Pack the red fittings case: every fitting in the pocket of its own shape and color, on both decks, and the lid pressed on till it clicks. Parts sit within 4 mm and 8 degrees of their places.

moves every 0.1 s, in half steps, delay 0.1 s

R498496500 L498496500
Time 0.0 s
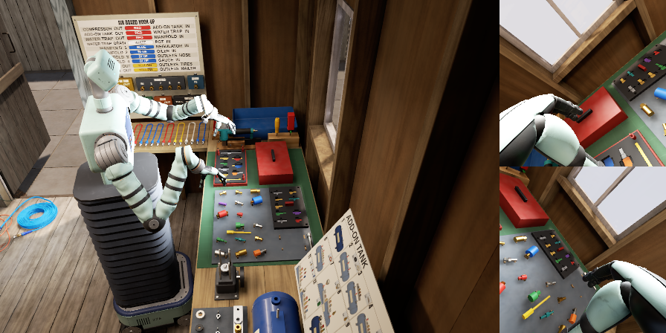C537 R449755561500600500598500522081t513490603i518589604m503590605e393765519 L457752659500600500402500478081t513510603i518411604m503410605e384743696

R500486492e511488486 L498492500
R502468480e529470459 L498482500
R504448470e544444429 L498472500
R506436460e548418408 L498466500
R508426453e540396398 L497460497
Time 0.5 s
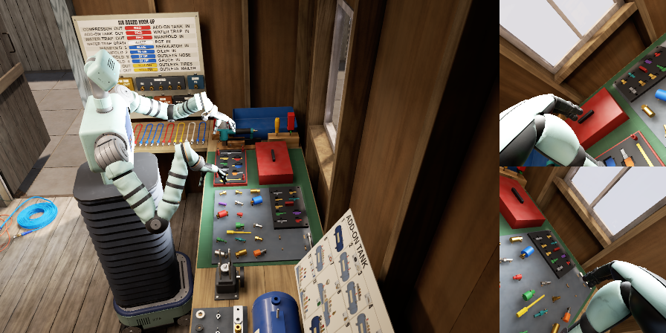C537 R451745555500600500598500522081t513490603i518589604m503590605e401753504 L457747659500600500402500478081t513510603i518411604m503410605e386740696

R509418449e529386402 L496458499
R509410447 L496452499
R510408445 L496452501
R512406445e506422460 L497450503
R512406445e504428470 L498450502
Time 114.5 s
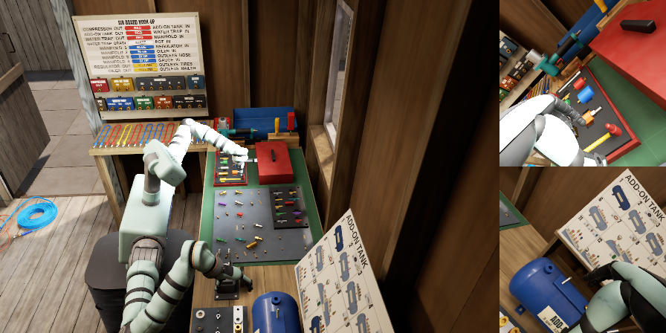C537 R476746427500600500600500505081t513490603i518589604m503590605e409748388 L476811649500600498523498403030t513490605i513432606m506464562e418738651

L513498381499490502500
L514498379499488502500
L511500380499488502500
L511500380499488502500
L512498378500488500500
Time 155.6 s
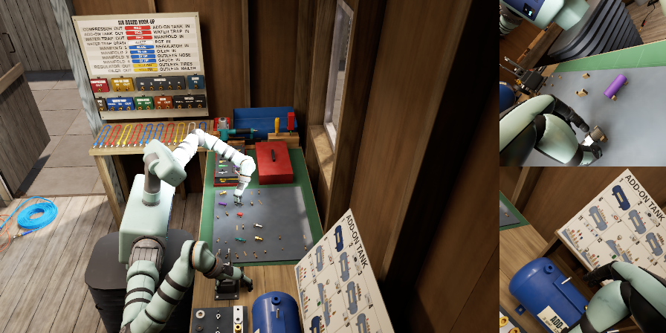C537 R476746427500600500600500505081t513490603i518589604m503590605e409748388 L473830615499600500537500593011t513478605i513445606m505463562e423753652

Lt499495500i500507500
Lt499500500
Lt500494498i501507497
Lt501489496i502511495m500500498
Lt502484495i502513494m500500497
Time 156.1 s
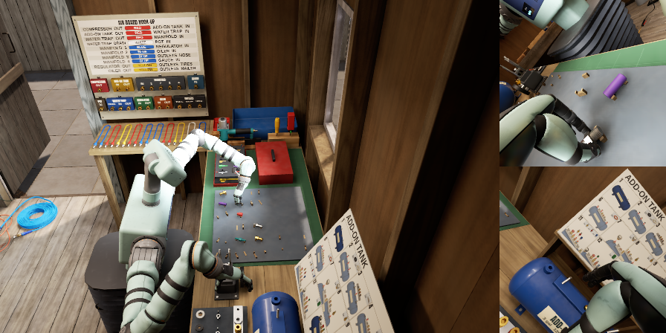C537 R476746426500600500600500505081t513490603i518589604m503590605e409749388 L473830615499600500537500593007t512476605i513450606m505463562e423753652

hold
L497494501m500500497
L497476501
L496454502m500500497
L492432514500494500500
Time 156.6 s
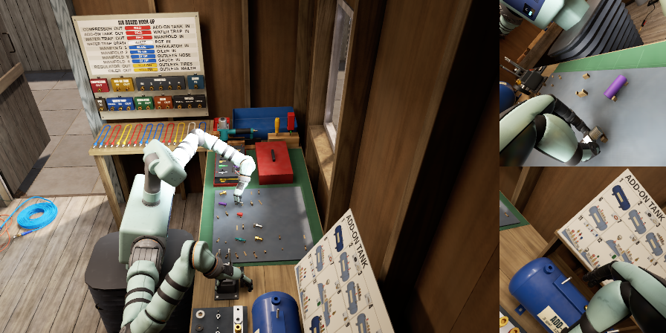C537 R476746427500600500600500505081t513490603i518589604m503590605e409749388 L473827615499600500537500593006t513475604i513450605m505463558e421751652

L484420530500488500500
L473426554500486500500m500500498
L464440577500482500500
L458460590500480500500
L454480596500480500500m500500498
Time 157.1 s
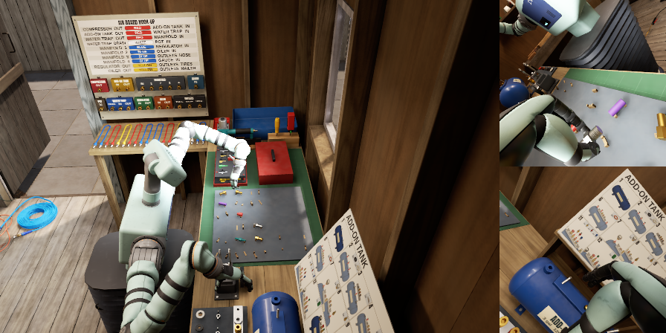C537 R476746426500600500600500505081t513490603i518589604m503590605e409749388 L467809630500600500524500597006t513475604i513450605m506463555e406739654

L452492600499480502500
L452496600499480502500
L453498598502480501500
L456500593502482501500
L462514576502486501500
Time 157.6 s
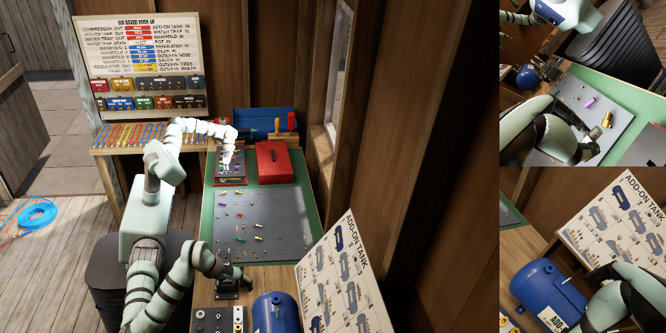C537 R476746427500600500600500505081t513490603i518589604m503590605e409748388 L455807657500600499505501600006t513475604i513450605m506463553e398736653

L472528556503488499500
L484532530
L494528510502498501500
L497516501
hold
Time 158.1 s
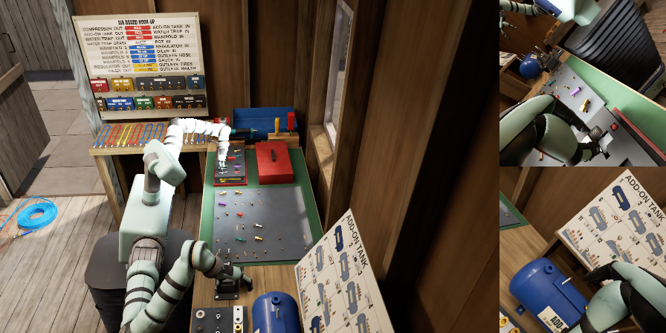C537 R476746427500600500600500505081t513490603i518589604m503590605e409748388 L450815668500600500497500600006t513475604i513450605m506463553e400739654

hold
hold
L500498500500498500500
L499502502500494500500
L499506502
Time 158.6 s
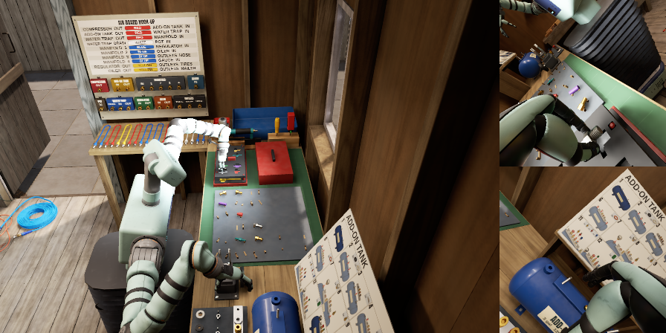C537 R476746427500600500600500505081t513490603i518589604m503590605e409748388 L450815668500600500496500600006t513475604i513450605m506463553e400739654

L498508499
L498508499
L498504499
L498500499
hold
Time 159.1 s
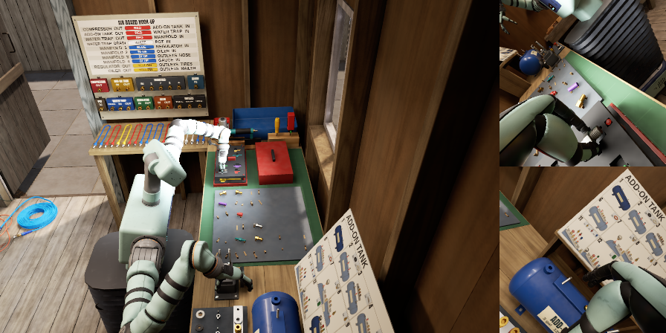C537 R476746427500600500600500505081t513490603i518589604m503590605e409748388 L450818668500600500495500600006t513475604i513450605m506463553e401740654

hold
L498500499502500501500t501493498i501506498
Lt500500499i500501500
L497500498503500499500t500501500i500499500
L496498500503500499500t500501500i500498500
L497496501502500501500t500501500i499497500
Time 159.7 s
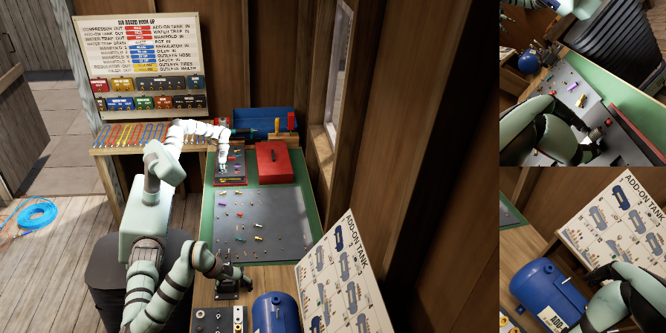C537 R476746427500600500600500505081t513490603i518589604m503590605e409748388 L450818668500600502495498600009t513477604i513450605m506463553e400739654

L498490499t500502500i499496500
L501470494t501508500i500489500m500500503
L503450483t500509500i500488500
L514450455500506500500t500507500m500502505
L528462421498510499500t500503500m500501506
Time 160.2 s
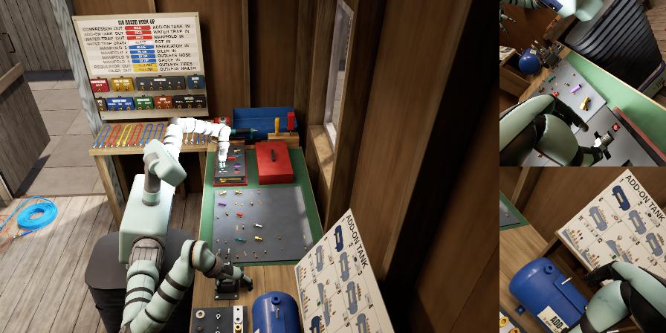C537 R476746427500600500600500505081t513490603i518589604m503590605e409748388 L451811665499600503495497600022t513484604i513438605m506463556e397735653

L537480403498512499500m500500505
L540492393498514499500m500499504
L540496391497514501500
L540498391497514501500
L540498391497516498500
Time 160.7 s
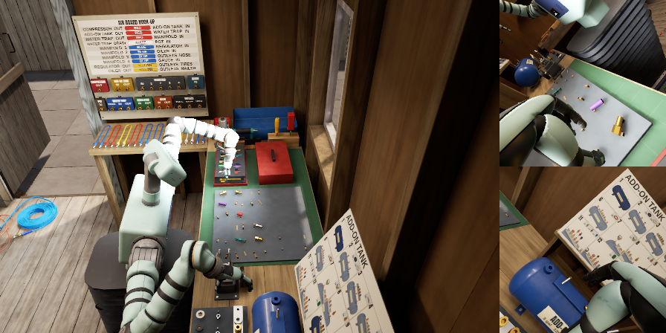C537 R476746427500600500600500505081t513490603i518589604m503590605e409748388 L461807638499600502508498600024t513486604i513435605m506464562e401736654

L540498391497516498500e553524502
L541496389498516499500
L543498390498516499500
L539512395496514500500
L535526402496512500500
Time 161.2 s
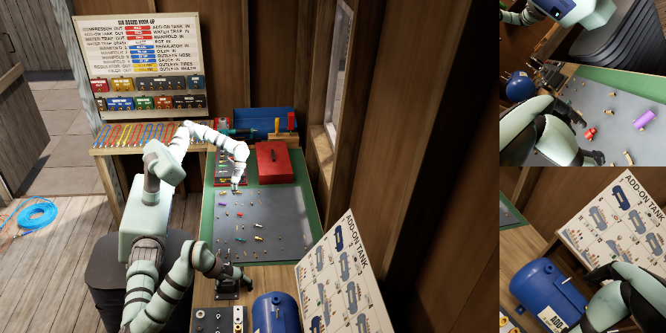C537 R476746426500600500600500505081t513490603i518589604m503590605e409748388 L473808607500600502523499597024t513486604i513435605m506464562e418745652

L527544427498510499500
L514556455498508499500e550534484
L505550477
L500534493499502497500
L497518501
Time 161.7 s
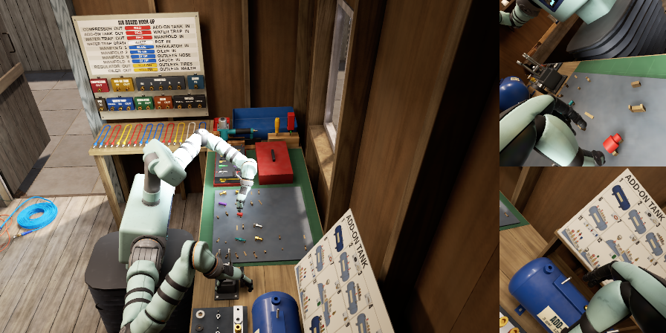C537 R476746426500600500600500505081t513490603i518589604m503590605e409748388 L478821593499600500530500595024t513486604i513435605m506464562e429753649

hold
hold
L498498499
L497500501t500497500i500503500
L492510502t500495500i500505500
L486520503t500495500
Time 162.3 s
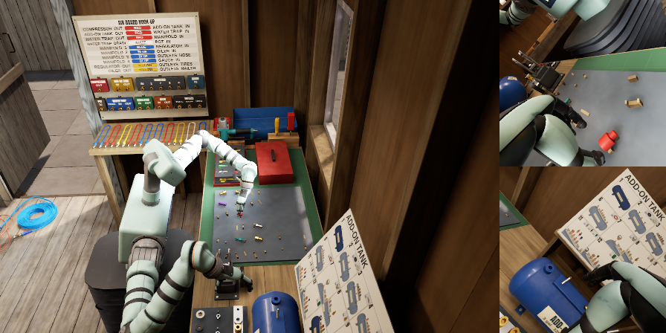C537 R476746426500600500600500505081t513490603i518589604m503590605e409748388 L478823593500600500531500595023t513485604i513437605m506464562e429754649

L486526503t500495500i500505500
L491526504t500496500i500505500
L494520501t500496500i500505500
L497512501500500500500t500496500i500505500
Lt500496500i500505500
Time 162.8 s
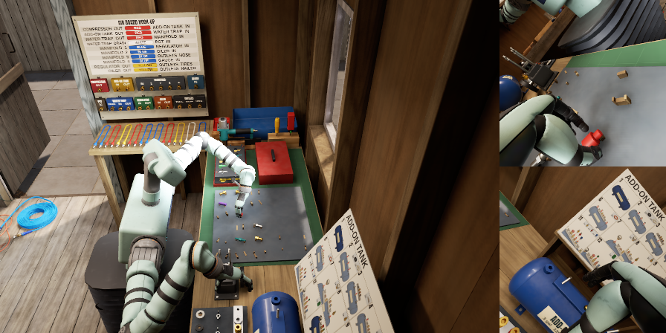C537 R476746426500600500600500505081t513490603i518589604m503590605e409748388 L475830593500600500531500595012t513479605i513444605m506464562e429756649

Lt499498500i500505500
Lt499501500i500505500
Li501505500
Lt500501500i501506500
Lt500496499i500503499
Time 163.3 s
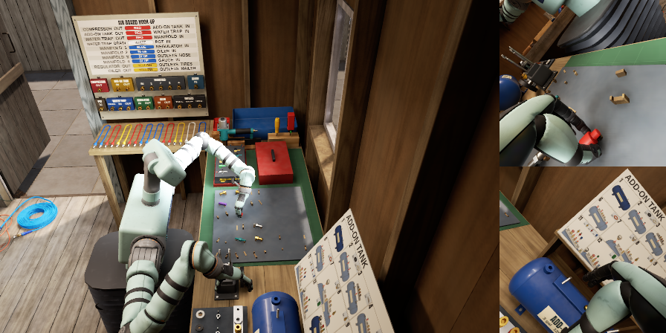C537 R476746426500600500600500505081t513490603i518589604m503590605e409748388 L475830594500600500531500595009t513478605i513450606m506464562e429756649

Lt501491498i501506498m500500499
Lm500500497
L500494500t500491498i501507498
L498474499i501506498m500500497
L498452503500504500500m500500497
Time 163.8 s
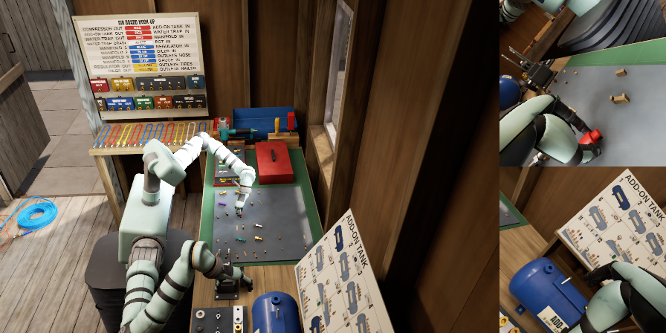C537 R476746427500600500600500505081t513490603i518589604m503590605e409748388 L475829594500600500531500595007t513476604i513451606m506463560e428755650

L497432517500530500500t501493499i501507498
L495422530500556500500t501492498i501508497m500500497
L496432547500568500500t501490498i501510497
L495448561502572501500t501489497i501511496m500500497
L493464568502574501500t501487497i502512496
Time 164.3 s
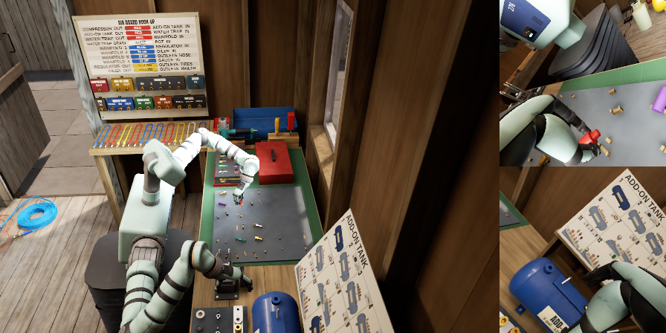C537 R476746426500600500600500505081t513490603i518589604m503590605e409748388 L475812602501600500567499574007t513476605i513451606m506463556e430748648

L493476571502576501500t501486496i502513495m500500498
L493486571502574501500t502486496i503514495m500499498
L492492570503574502500
L493494568503574502500
L493496568502574501500i501514494
